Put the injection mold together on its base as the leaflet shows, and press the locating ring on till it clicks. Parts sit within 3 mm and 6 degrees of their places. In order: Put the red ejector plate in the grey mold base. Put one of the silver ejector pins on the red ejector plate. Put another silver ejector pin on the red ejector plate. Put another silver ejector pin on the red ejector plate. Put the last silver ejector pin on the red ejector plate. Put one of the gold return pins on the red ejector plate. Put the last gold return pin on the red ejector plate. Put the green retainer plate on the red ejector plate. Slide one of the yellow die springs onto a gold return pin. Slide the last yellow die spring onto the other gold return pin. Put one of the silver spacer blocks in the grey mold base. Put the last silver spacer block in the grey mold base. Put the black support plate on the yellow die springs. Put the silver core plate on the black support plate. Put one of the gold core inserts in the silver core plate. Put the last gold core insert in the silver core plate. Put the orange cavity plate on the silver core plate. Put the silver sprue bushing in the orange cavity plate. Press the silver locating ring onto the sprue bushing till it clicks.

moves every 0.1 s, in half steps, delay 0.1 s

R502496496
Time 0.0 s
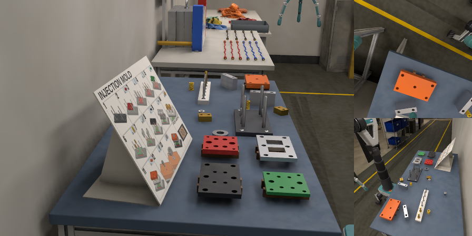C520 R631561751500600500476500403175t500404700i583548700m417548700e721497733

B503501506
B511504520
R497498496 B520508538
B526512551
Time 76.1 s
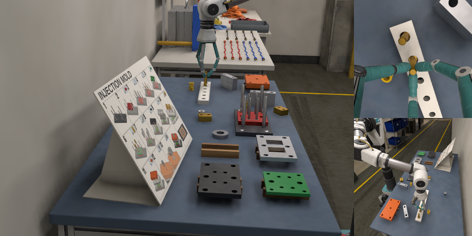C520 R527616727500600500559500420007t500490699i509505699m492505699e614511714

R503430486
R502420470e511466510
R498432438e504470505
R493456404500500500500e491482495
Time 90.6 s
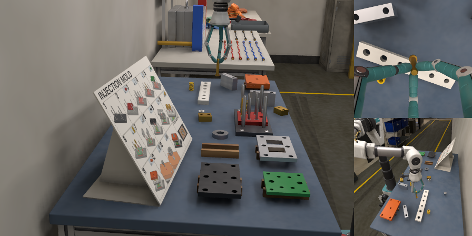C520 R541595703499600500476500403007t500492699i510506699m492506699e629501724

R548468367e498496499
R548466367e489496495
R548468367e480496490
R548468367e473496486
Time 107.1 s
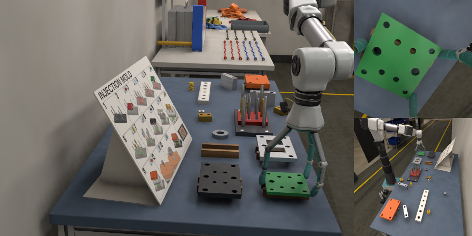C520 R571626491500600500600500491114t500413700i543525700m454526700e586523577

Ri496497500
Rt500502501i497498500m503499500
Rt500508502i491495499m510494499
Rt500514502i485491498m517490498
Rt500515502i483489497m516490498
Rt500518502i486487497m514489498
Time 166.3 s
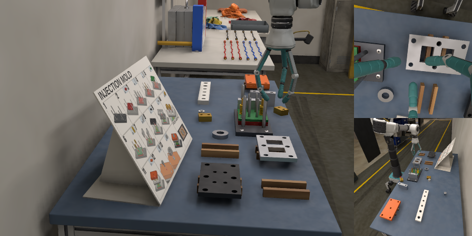C520 R571593563502600498452499412045t500471699i525515699m475515699e624499637

hold
hold
hold
hold
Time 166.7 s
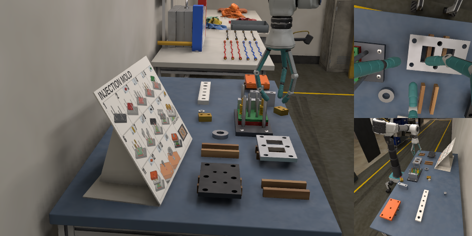C520 R571594565502600497452498412045t500471699i525515699m475515699e624499637

hold
hold
hold
hold
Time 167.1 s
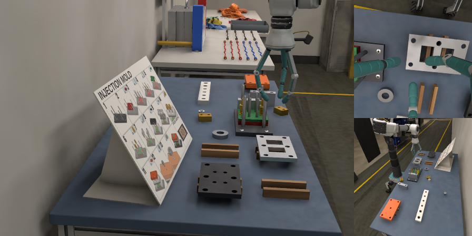C520 R571593564502600497452499412045t500471699i525515699m475515699e623499636

hold
R503498508500508500500
R504498522500518500500
R505500539502530501500
R507500551502540501500
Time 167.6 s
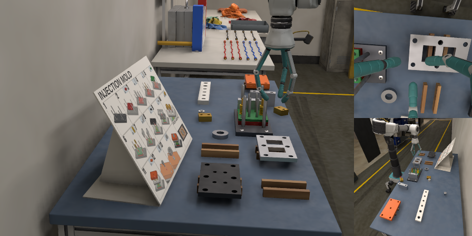C520 R571594567502600497445499416045t500471699i525515699m475515699e626500638

R506500557503546499500
R506500562503548499500
R506500562503548499500
R506500562503548499500
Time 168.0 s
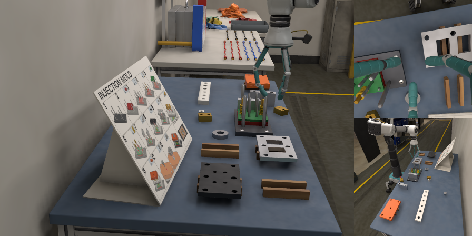C520 R572594578502600498425500434045t500471699i525515699m475515699e633500643

R507500560500548500500
R506500562500548500500
R506498562502548501500e549494523
R508498563503550499500
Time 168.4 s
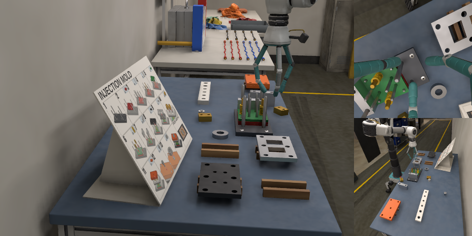C520 R573594588501600498409500458045t500471699i525515699m475515699e641500646

R506498562503550499500
R506500562503550499500
R506500562503548499500
R506500562503548499500
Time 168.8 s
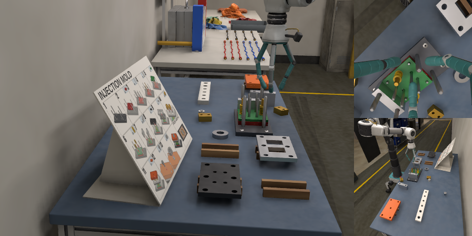C520 R574595599501600499401501486045t500471699i525515699m475515699e648500649

R508500563502548501500
R506500562502548501500
R508500563502548501500
R506498562503548499500
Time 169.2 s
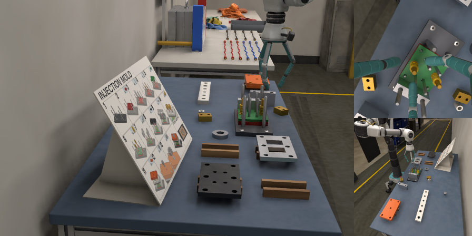C520 R575595610501600499401501514045t500471699i525515699m475515699e654501651

R506498562501548498500
R506498562500548500500
R506500562502548501500
R508500563502548501500
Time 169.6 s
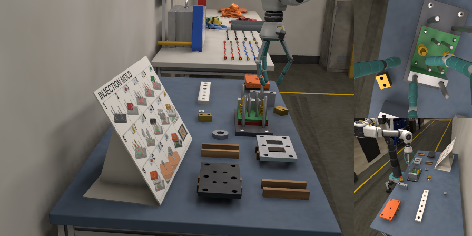C520 R576595621501600499409501541045t500471699i525515699m475515699e660501652

R506502562502550501500
R506504562502550501500e520492506
R506508562503548499500e517494502
R505510564503548499500
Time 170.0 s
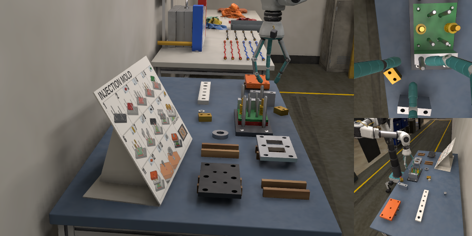C520 R577596632501600499424501565045t500471699i525515699m475515699e663500652

R506514562502548501500
R506518562502548501500
R508520563502548501500
R508520563502548501500
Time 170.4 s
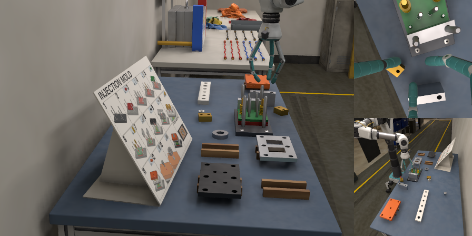C520 R578600643501600500446501584045t500471699i525515699m475515699e665501653

R506522562502550501500
R506522562502550501500
R506522562500548500500
R506522562500548500500
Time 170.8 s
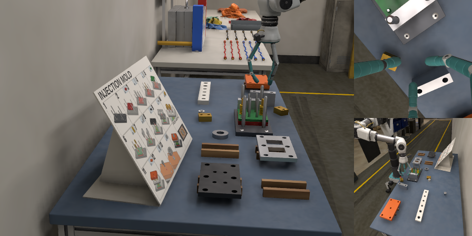C520 R579604654501600500472500596045t500471699i525515699m475515699e666501653

R506524562502548501500
R506524562502548501500
R506522562502548501500
R508522558502546501500
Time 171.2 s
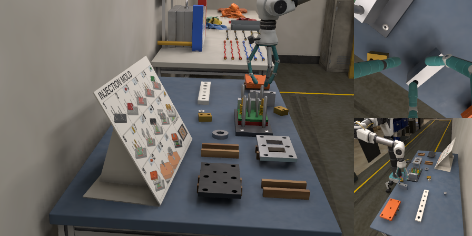C520 R580609665501600500500500600045t500471699i525515699m475515699e665502653

R506518550502540501500
R506514537502530501500
R504506522502518501500
hold
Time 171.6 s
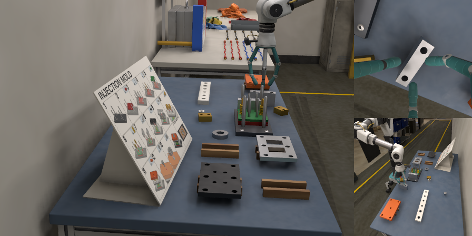C520 R581612672501600500519500598045t500471699i525515699m475515699e664503652

hold
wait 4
R503496495
hold
hold
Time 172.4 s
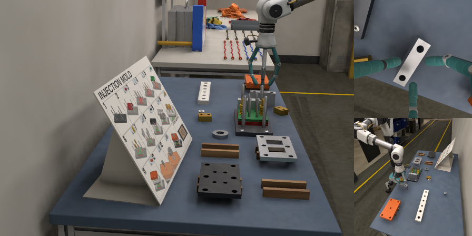C520 R581612673500600500520500598045t500471699i525515699m475515699e664503653

hold
R504512500
R507526504
R507538504
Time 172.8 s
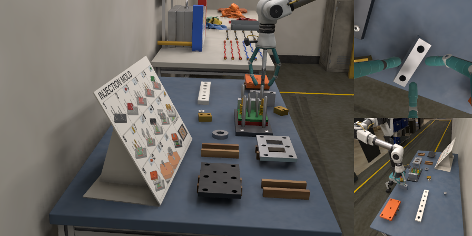C520 R581614673500600500520500598045t500471699i525515699m475515699e664504652

R505540503500502500500e478504495
R504536500e478506495
R503528499
R504518497
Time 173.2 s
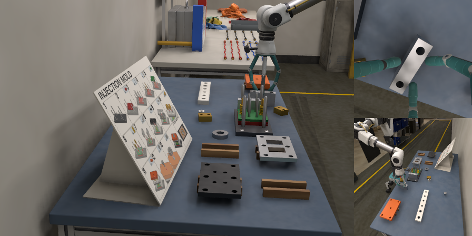C520 R582620674500600500521500598045t500471699i525515699m475515699e661505652

hold
hold
hold
Rt500502500i498499500m502499500
Rt500504500i496498500m504498500
